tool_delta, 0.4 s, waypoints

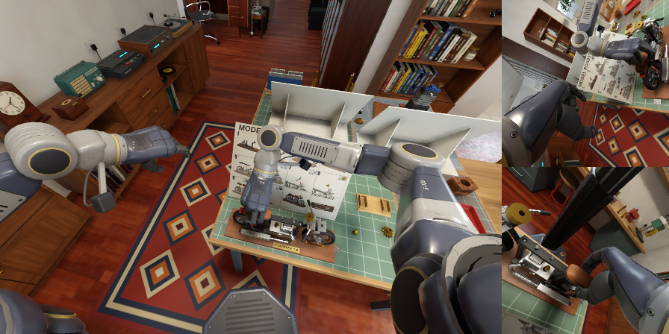R 24 562 265, -12 99 3, -22 0 -97, 34, tips 16 22 124, 24 71 125, 7 71 125, -10 42 56, -22 42 51. L -194 386 318, 2 92 39, -86 21 -46, 38, tips 15 -11 124, 15 -83 125, 6 -44 74, -10 -40 66, -22 -39 59. Base. Head -5 52. Camera 709, 1 79 62, 100 -1 0

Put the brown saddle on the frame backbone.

R500500500500500500510t500494500i500505500m500505500r500500503l501498503 L500500500500500500501t500500500i500500500m500500500r500500500l500500500 B500500500
